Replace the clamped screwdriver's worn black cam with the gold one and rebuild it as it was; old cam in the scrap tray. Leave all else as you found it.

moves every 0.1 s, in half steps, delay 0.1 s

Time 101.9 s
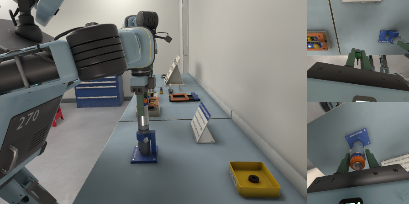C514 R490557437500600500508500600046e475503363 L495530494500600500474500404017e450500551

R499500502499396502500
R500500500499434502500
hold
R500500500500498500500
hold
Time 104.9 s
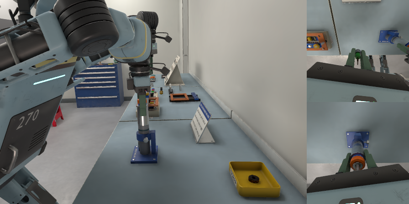C514 R489557438499600501508501400038e470489364 L495530494500600500473500404017e450499551

R503502499496610498500
R503502499496608498500e483468518
R503502499498592499500
R503502499498572499500
R502502501498560499500
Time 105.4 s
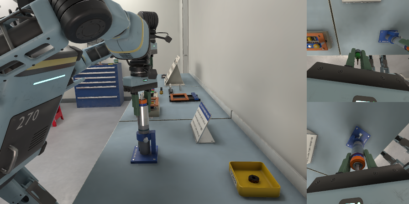C514 R489557438500600501422501437038e467482367 L495530494500600500474500404017e450500551

R502502501500552500500
R502502501500534500500
R502500501500514500500
hold
hold
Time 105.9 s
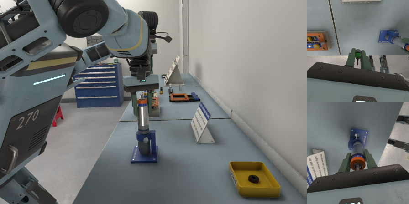C514 R490557438500600500405500467038e465479369 L495530494500600500473500404017e450500551

R501500503500528500500
R501500503500552500510
R502500501500538500508
R500500500500514500500
hold
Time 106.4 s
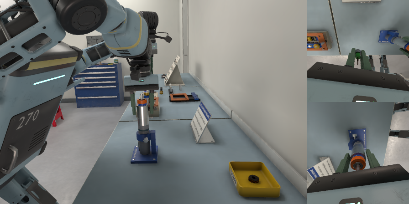C514 R490557438500600500400500491047e464478370 L495530494500600500474500404017e450500551

R498500499500494500500
R500500500500460500500
R500500500500424500500
R500500500501410503500
R500502500499406502500
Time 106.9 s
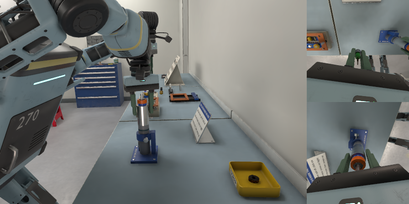C514 R490557438501600500407500464047e466480369 L495530494500600500473500404017e450500551

R500500500500406500500
R499500502500406500500
R500500500499408502500
R500500500499414502500e507516495
R500500500500446500500
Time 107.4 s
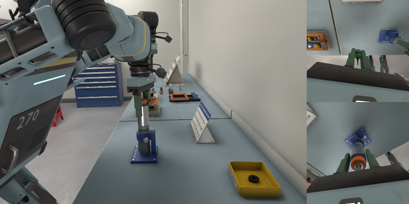C514 R490557438500600500469500405047e469487366 L495530494500600500473500404017e450500551

R500500500500480500500
hold
R500500500500500500460
R500500500500500500460
R499500502500500500460
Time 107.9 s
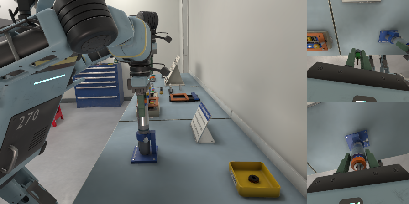C514 R490558438500600499493499400040e470488366 L495530494500600500473500404017e450499551

hold
R499500502500508500500
R499500502500540500500
R501500503500576500500
R504500502498596499500
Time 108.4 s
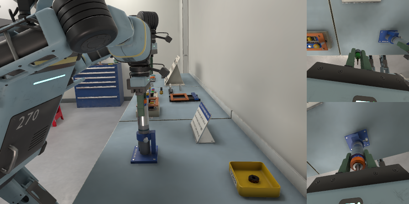C514 R489558438500600500482500402039e470487365 L495530494500600500474500404017e450499551

R502500501498600499500
R499500502498598499500
R501500503498594499500
R502500501500580500500e485476515
R502500501500566500500
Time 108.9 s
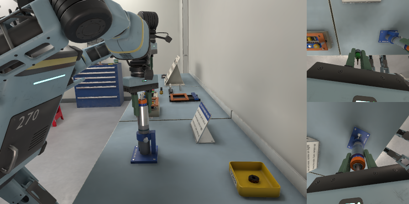C514 R490558438500600500414500449039e467481368 L495530494500600500474500404017e450499551

R502500501500554500500
R502500501500544500500
R502500501500526500500
hold
hold
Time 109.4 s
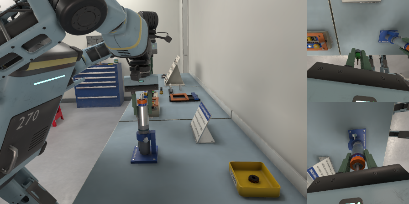C514 R490558438500600500401500489038e464478370 L495530494500600500474500404017e450500551

R500500500500504500514
hold
hold
hold
R500498500
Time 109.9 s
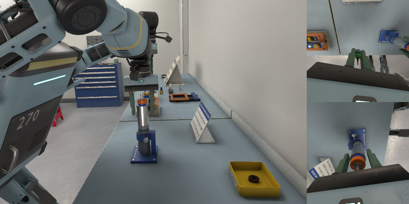C514 R490558438500600500400500492052e464478370 L495530494500600500473500404017e450500551

R500482500
R500460500
R500432500
R498410499
R499400493500498500500 L499500493
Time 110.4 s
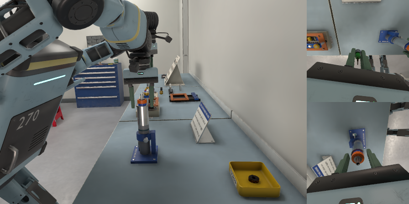C514 R490549438500600500400500492052e462474369 L495530494500600500473500404017e450500551

R498404483500492500500 L497500480
R495432450500480500500 L496500461
R492462418500470500500 L495500445
R491484402499464502500e505508398 L493500428
R492492400499464502500e509524396 L491500416
